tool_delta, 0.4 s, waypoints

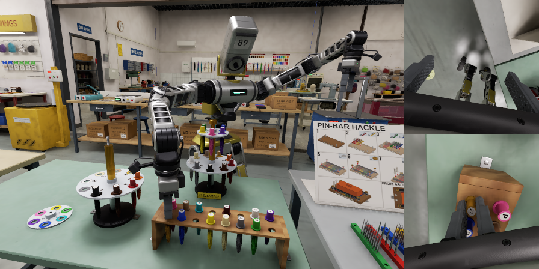R -87 363 521, 0 100 0, -23 0 97, 14. L 640 37 972, 0 100 0, -70 0 -72, 110. Base. Camera 477, 1 26 97, 100 -2 0

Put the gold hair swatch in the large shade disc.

R500500459500500500498 B500500500
